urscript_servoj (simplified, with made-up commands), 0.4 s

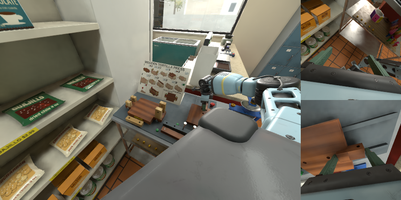R joints 91 80 -101 70 -97 75 -34, 343 -700 883, -19 -20 -96, 47 -88 9, 84. L joints 13 74 -76 129 -45 -23 -88, 188 209 778, 47 -57 -67, -63 -75 20, 110. Torso joints 489. Base. Head -34 41. Camera 121 -47 1420, 62 -42 -66, -56 -83 0
right: servoj([1.5850, 1.3969, -1.7691, 1.2226, -1.6991, 1.3097, -0.5928])
right: rq_move(60)
left: servoj([0.2273, 1.2866, -1.3249, 2.2594, -0.7786, -0.4078, -1.5440])
left: rq_move(0)
set_torso([0.489])
set_base([0.000, 0.000, 0.0000])
set_head([-0.5947, 0.7217])

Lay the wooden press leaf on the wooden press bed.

right: servoj([1.5858, 1.3932, -1.7673, 1.2122, -1.6950, 1.3179, -0.6033])
right: rq_move(96)
left: servoj([0.2277, 1.2863, -1.3254, 2.2597, -0.7775, -0.4083, -1.5452])
set_base([0.000, 0.000, -0.0003])
set_head([-0.5962, 0.7213])
